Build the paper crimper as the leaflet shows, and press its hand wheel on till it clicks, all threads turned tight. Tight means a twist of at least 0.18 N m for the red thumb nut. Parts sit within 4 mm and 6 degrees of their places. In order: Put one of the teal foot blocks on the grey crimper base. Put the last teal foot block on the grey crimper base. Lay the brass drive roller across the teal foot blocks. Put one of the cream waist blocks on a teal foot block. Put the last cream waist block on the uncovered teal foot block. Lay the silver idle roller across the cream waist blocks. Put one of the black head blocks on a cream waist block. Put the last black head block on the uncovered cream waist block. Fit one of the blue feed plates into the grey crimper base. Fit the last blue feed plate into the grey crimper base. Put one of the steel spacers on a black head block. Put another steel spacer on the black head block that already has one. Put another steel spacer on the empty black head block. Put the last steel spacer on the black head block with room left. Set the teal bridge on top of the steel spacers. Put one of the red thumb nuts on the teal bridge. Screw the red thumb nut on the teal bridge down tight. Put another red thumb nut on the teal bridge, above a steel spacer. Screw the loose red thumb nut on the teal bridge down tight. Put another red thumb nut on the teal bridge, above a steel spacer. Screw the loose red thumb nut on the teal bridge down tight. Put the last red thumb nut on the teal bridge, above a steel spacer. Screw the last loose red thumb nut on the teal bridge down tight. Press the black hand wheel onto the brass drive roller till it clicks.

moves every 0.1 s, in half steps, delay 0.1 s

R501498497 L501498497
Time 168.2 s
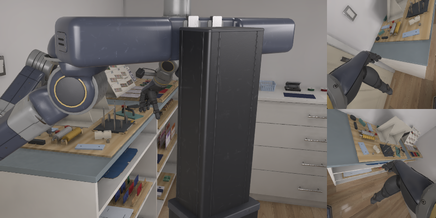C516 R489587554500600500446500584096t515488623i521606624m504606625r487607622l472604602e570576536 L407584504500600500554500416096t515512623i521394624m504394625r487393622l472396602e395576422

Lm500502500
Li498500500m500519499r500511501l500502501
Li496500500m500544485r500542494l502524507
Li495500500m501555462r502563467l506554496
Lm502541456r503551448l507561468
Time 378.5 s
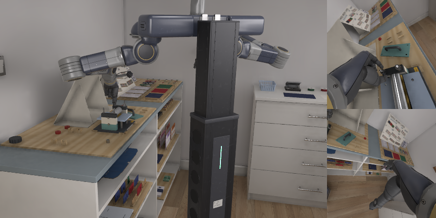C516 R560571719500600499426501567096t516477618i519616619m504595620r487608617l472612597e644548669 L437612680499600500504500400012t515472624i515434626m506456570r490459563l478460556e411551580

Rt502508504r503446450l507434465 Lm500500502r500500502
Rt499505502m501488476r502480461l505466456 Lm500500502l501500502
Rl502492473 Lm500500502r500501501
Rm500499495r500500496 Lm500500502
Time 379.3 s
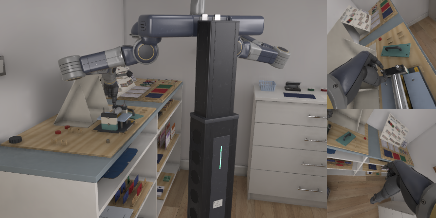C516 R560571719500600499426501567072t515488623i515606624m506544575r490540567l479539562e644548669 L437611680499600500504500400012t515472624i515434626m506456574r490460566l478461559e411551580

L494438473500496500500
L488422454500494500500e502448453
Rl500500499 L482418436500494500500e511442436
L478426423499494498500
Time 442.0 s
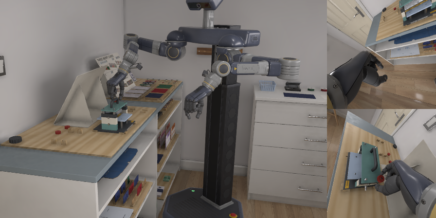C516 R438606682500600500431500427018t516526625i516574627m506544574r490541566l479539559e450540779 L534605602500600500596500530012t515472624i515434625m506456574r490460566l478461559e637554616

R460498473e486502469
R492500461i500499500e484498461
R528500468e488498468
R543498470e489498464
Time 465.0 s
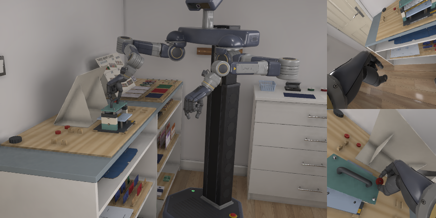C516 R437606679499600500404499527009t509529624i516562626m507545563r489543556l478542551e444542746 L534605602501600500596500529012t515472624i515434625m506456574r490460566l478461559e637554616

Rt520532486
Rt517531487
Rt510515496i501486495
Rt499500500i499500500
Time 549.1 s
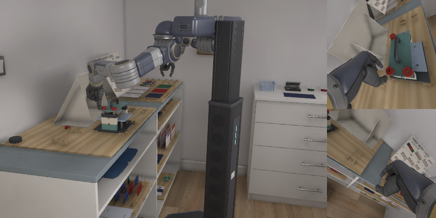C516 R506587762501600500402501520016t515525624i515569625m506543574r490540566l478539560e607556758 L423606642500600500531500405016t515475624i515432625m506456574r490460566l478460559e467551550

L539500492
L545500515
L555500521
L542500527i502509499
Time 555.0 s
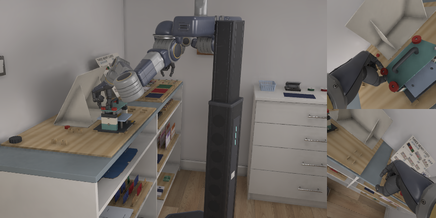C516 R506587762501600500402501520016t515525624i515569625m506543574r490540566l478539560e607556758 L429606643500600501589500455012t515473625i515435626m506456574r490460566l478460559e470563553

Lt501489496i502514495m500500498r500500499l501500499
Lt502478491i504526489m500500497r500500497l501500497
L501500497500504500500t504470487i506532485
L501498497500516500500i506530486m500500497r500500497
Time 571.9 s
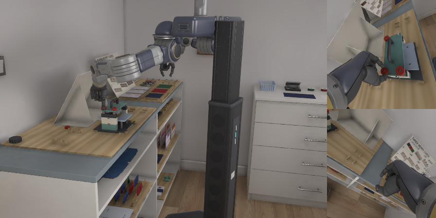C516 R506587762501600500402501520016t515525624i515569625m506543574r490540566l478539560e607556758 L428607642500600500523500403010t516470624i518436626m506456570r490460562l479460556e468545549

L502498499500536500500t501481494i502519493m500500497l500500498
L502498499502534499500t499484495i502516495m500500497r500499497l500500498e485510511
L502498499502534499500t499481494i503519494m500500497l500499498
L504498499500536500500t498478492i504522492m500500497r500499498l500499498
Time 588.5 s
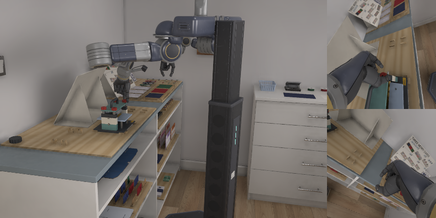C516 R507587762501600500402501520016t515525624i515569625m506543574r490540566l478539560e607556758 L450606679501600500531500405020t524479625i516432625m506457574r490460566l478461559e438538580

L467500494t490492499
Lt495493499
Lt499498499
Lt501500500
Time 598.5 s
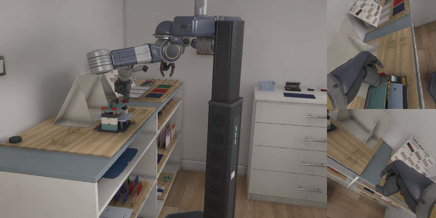C516 R506588762501600500402501520016t515525624i515569625m506543574r490540566l478539560e607556758 L451606680501600500531500405017t523477625i515432625m506457574r490460566l478461559e439544579

L475500480t490498499i500498500e508482485
L507500483t490494498
L526500490t498498500
L527498498500494500500
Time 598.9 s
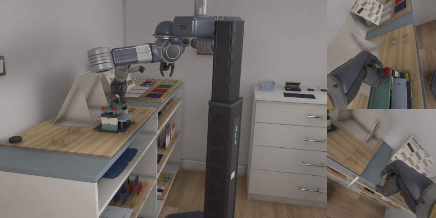C516 R506588762501600500402501520016t515525624i515569625m506543574r490540566l478539560e607556758 L448606676500600500532500405018t513476624i515431625m506457574r490460566l478461559e441541575

L519500500498464501500t502500501
L508500500500432500500
L500498500502418499500
L498498501500418500500e482562583
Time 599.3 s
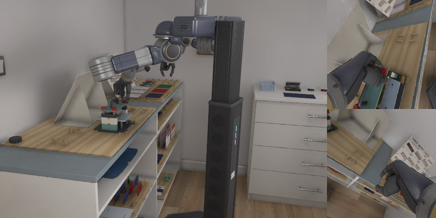C516 R507587762501600500402501520016t515525624i515569625m506543574r490540566l478539560e607556758 L451606676501600500562500421017t515476625i515430625m506457574r490460566l478461559e440551579

L500500500499422503500
L502500499499426503500e488544598
L504498499498426501500
L501498497498432501500e498528589
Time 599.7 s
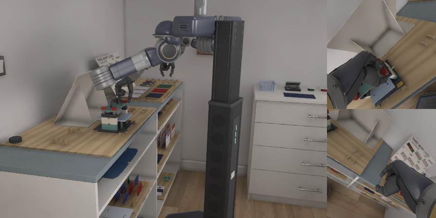C516 R506587762501600500402501520016t515525624i515569625m506543574r490540566l478539560e607556758 L451606676500600500595500468017t515476625i515430625m506457574r490460566l478461559e438563597

L501500497498458501500
hold
L501500496500498500500
L501500496
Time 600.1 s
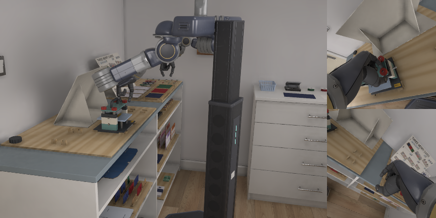C516 R506588762501600500402501520016t515525624i515569625m506543574r490540566l478539560e607556758 L451606677500600500600500493017t515476625i515430625m506457574r490460566l478461559e438567609

L501500497500498500500e497494505
L502500499500486500500e491486519
L501500497500476500500e489476531
L499498498500482500500
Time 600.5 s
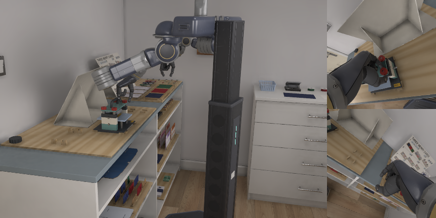C516 R506587762501600500402501520016t515525624i515569625m506543574r490540566l478539560e607556758 L451606676500600500600500498017t515476625i515430625m506457574r490460566l478461559e437566611

L499498498
hold
hold
hold
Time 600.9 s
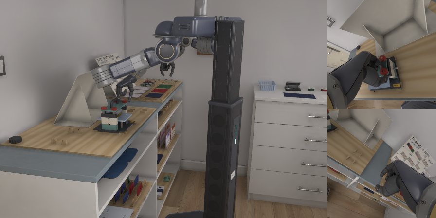C516 R506587762501600500402501520016t515525624i515569625m506543574r490540566l478539560e607556758 L451606676500600500600500506017t515476625i515430625m506457574r490460566l478461559e436564613

hold
L500500500
hold
L499500498
hold
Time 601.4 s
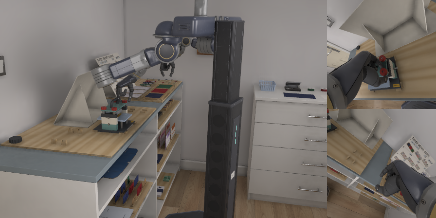C516 R506587762501600500402501520016t515525624i515569625m506543574r490540566l478539560e607556758 L450606677500600500600500506017t515476625i515430625m506457574r490460566l478461559e436564613

hold
hold
L501498496e496486501
Lt500494500i500504500e492478500
L501498496t501488500i501512500
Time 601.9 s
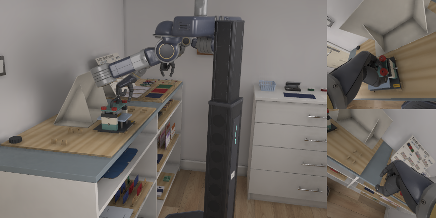C516 R506587762501600500402501520016t515525624i515569625m506543574r490540566l478539560e607556758 L450606676500600500600500506017t515476625i515430625m506457574r490460566l478461559e436563613

Lt500491500
Lt501493497i501505498m500500499
Lt502482493i503515493m500500497r500500498l501499498
L501500497t503471487i504525488r500500497
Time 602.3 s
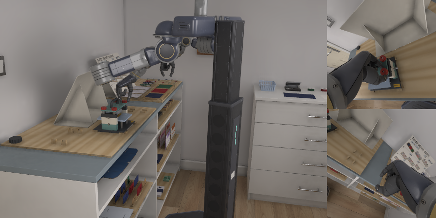C516 R506587762501600500402501520016t515525624i515569625m506543574r490540566l478539560e607556758 L450606676500600500600500506011t515472625i516435626m506457574r490460566l478461559e435561613

L501498497500502500500t503470488i504526489m500500497l501499497
L501496497501516502500t504470488i505527489m500500497r500500497e489466491
L499496498501530502500m500500497r500500497l500500498e479430479
L499498498500536500500m500500497l500500498e480426470
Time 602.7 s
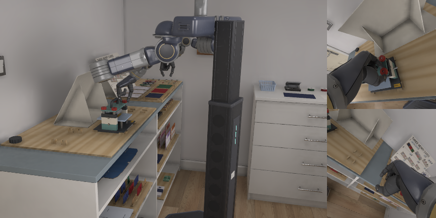C516 R506587762501600500402501520016t515525624i515569625m506543574r490540566l478539560e607556758 L450606676500600500600500497009t515470624i515436625m507457570r490459562l479460556e434559612

L501498497500538500500m500500497r500500497l500500498
L501496497500538500500
L499498498501538497500t500471488m500500497r500499497l500499498
L500498500502538499500
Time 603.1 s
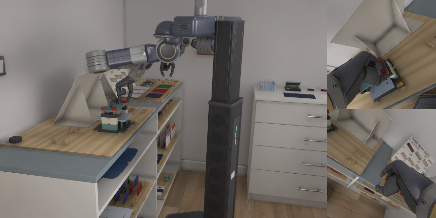C516 R506587762501600500402501520016t515525624i515569625m506543574r490540566l478539560e607556758 L450606676500600499596500473008t519469624i515436625m507457567r490460559l479460554e432548605

L502496499500538500500t496471488m500499497l500499498
L502498499500540500500i505528488r499499498
L502498499502540499500
L502496499502538499500
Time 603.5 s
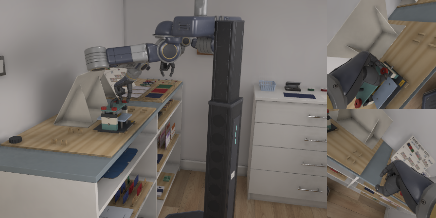C516 R506587762501600500402501520016t515525624i515569625m506543574r490540566l478539560e607556758 L450606676500600499582500443009t520469624i516436625m507456563r490458556l478459552e433543595

L502498499500538500500t494472489m500499499r500499499l500499499
L502498499500540500500
L501498497502536499500e513464467
L496498495500520500500
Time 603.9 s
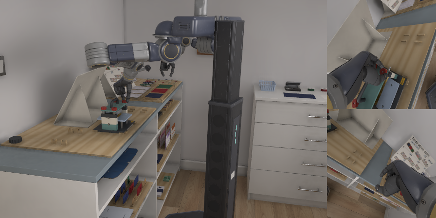C516 R506587762501600500402501520016t515525624i515569625m506543574r490540566l478539560e607556758 L451606677500600500563500422008t519468624i518437625m507455562r490457555l478458551e435538586

L496498493500508500500
hold
L491498492
L499500496500500500500
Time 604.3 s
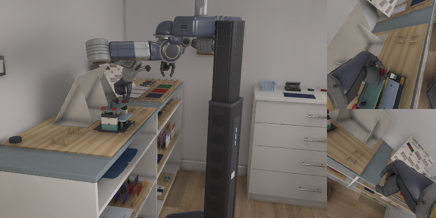C516 R507588763501600500402501520016t515525624i515569625m506543574r490540566l478539560e607556758 L452606677500600500557500418006t517467624i519439625m507455562r490457555l478458551e436535584

hold
hold
Lt500474489i501523489
Lt500478491i500520491
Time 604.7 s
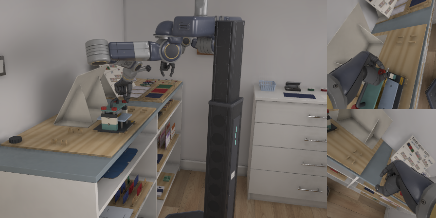C516 R506587762501600500402501520016t515525624i515569625m506543574r490540566l478539560e607556758 L452606677501600501556500417004t515466624i519441624m507455562r490457555l478458551e436535584

Lt501492497i500505498
Lt502503501i501496501
Lt500507502i503494502
Lt498507501i501493501
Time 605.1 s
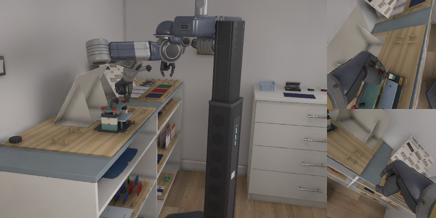C516 R507588763501600500402501520016t515525624i515569625m506543574r490540566l478539560e607556758 L453606678501600501556500417001t518464623i519442623m507455562r490457555l478458551e436535584

Lt497506500i500494501
Lt499504500i500495501
Li499497500
Li500498500
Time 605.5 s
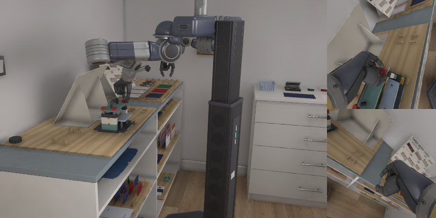C516 R506587762501600500402501520016t515525624i515569625m506543574r490540566l478539560e607556758 L451606677500600501556500417012t516472624i520435625m507455562r490457555l478458551e436535584

L498498494500494500500i500499500
L496498493500490500500i500501500
L496498495500492500500
Li500502500
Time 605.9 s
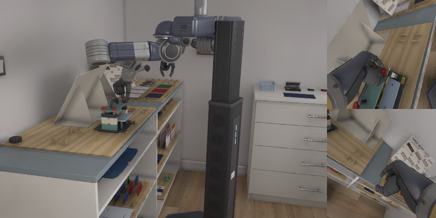C516 R506587762501600500402501520016t515525624i515569625m506543574r490540566l478539560e607556758 L450606676500600500560500420014t515472624i519433625m507455562r490457555l478458551e436536583

Li500502500
Li500502500
Li500502499
Li500503499
L500500500i498499500m500502509r500502507l501503506
Lt500491501i496495501m499502512r500502511l501503509
Lt500492499i497504499m499501509r500502508l501502507
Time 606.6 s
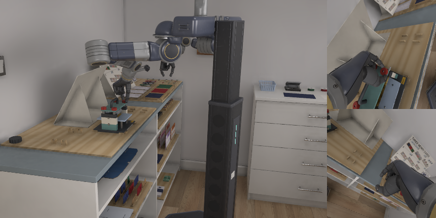C516 R506587762501600500402501520016t515525624i515569625m506543574r490540566l478539560e607556758 L450606676500600500561500420013t515472624i519434625m507456564r490458557l478459552e436536584

Lt501482494i500517495m500500501r500500501l500500501
Lt503472487i503528489m500500497r500500497l500500497
Lt503473488
Lt504470488i505527490m500500497r500500497l501499498
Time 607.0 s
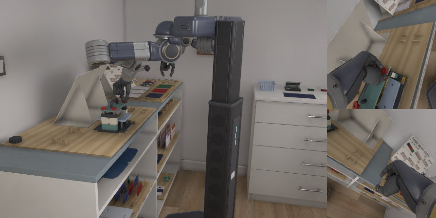C516 R506587762501600500402501520016t515525624i515569625m506543574r490540566l478539560e607556758 L450606676500600500561500420009t515469624i515435624m506457571r490460563l479461557e436536584

Li505526490m500500497r500500497l501499498e503516495
Lm500500497l501499498e509546489
Lm500500497r500499497l500500498e514564483
Le518572484
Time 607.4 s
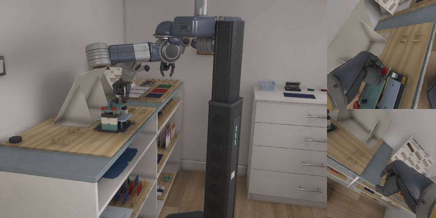C516 R506587762501600500402501520016t515525624i515569625m506543574r490540566l478539560e607556758 L450606676500600500561500421008t516469624i522436625m506457567r490460560l479460554e437540582

Lm500500497r500499498l500499498e522574489
Le523570493
L503500501500504500500t503470487m500499498r500499498e524560495
L503500501500518500500e517524486
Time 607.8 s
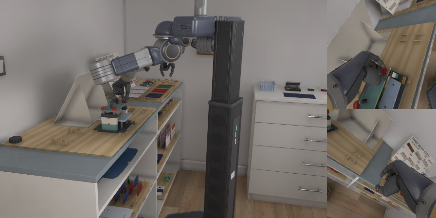C516 R506587762501600500402501520016t515525624i515569625m506543574r490540566l478539560e607556758 L450606676500600500561500421008t516469624i523436625m506457564r490459557l479459552e442556579

L504500501500532500500
L504500501500540500500
L498498501501540502500t504471488i496525489m500499500r499499500l500499499
L497498499501540502500
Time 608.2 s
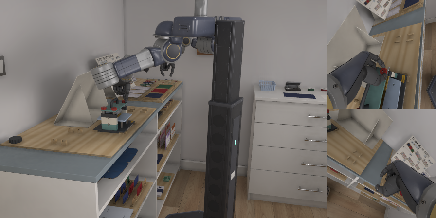C516 R506587762501600500402501520016t515525624i515569625m506543574r490540566l478539560e607556758 L451606676500600500548500412007t516468624i524437625m506456563r490458556l479459551e444556575

L496498499500540500500t504471488
L490498501502538499500t502474489i491512494
L489498504503538501500t502475489i493506497
L485498507501538504500t502476489i496505497
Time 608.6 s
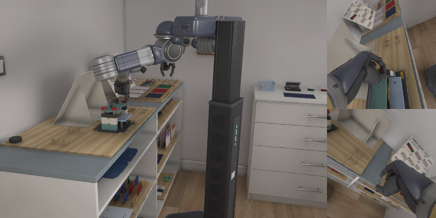C516 R507587762501600500402501520016t515525624i515569625m506543574r490540566l478539560e607556758 L452606675501600499516499401000t517462622i523454619m506455563r490457556l478458551e444549573

L477498507501534504500t504475489i500511495
L475498506503520503500
L473496506503506503500t505473489i502512495
L472498504i502512494
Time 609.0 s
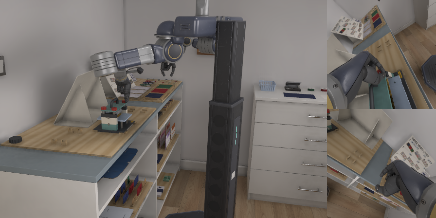C516 R507587762501600500402501520016t515525624i515569625m506543574r490540566l478539560e607556758 L454606675501600499492500400000t514462623i518454619m506455563r490457556l478458551e443546573

L472498504
Lt504474489i502510495
L496502501500500500500t503478491i500507497
hold
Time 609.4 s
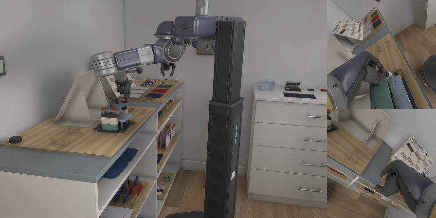C516 R507587762501600500402501520016t515525624i515569625m506543574r490540566l478539560e607556758 L454606675502600500491500400000t515462623i519453620m506455563r490457556l478458551e443546573

Lt504478491
hold
L500500500500500500500
hold
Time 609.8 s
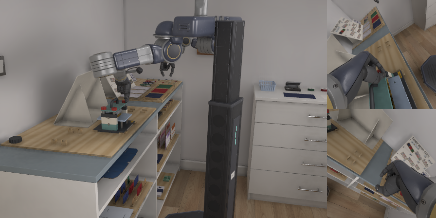C516 R506587762501600500402501520016t515525624i515569625m506543574r490540566l478539560e607556758 L454606675502600500491500400000t514462624i518453621m506455563r490457556l478458551e443546573

Lt504478491i501508496
Lt504479491i502507496
L502498499
Lt504480491
